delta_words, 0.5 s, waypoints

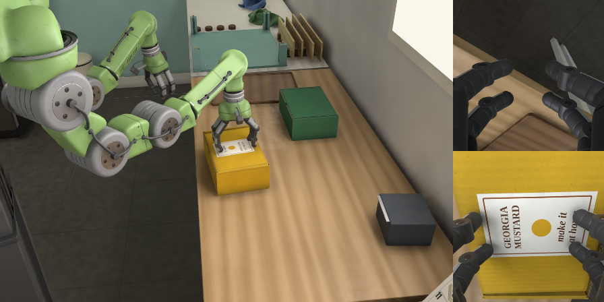R 3 754 1201, 1 100 1, -98 2 -20, 86, tips 18 -52 147, 18 51 147, -18 51 146, -18 -46 147. L -248 710 1481, 12 99 11, -64 0 77, 30, tips 18 24 147, 18 -23 146, -18 -23 146, -18 23 147. Base. Camera 1711, -2 55 84, 100 3 0

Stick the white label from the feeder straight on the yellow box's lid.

R left 25 up 72 near 5 tipaway 1 tipright 7 open 25t500488500i500513500m500512500r500482500 L right 1 down 1 away 1 tipaway 0 open 1t500501500i500500500m500500500r500500500 B500500500
